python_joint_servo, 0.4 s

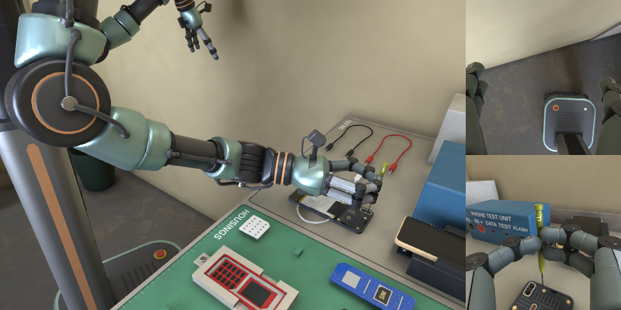R joints -31 18 93 86 53 33, 369 -510 89, 69 -73 -3, -73 -69 1, 0, tips 0 -10 131, 12 5 130, -12 6 130. L joints -4 2 129 1 -103 91, 439 242 161, 37 0 -93, 0 -100 0, 126, tips 0 75 145, 12 -74 147, -12 -74 147. Torso joints 794. Base. Camera -73 -733 398, 47 72 -51, 84 -54 0
right.servo_j([-0.534, 0.313, 1.631, 1.508, 0.918, 0.584])
right.gripper.move(0.000)
right.move_thumb(0.000, -0.010, 0.131)
right.move_index(0.012, 0.005, 0.130)
right.move_middle(-0.012, 0.006, 0.130)
left.servo_j([-0.072, 0.027, 2.257, 0.021, -1.803, 1.587])
left.gripper.move(0.126)
left.move_thumb(0.000, 0.075, 0.145)
left.move_index(0.012, -0.074, 0.147)
left.move_middle(-0.012, -0.074, 0.147)
torso.move(0.794)
base.move(0.000, 0.000, 0.000)

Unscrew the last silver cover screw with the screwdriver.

right.servo_j([-0.283, 0.131, 1.505, 1.629, 1.274, 0.345])
right.move_thumb(0.000, 0.009, 0.116)
right.move_index(0.012, -0.010, 0.120)
right.move_middle(-0.012, -0.010, 0.118)
left.servo_j([-0.075, 0.025, 2.261, 0.020, -1.803, 1.586])
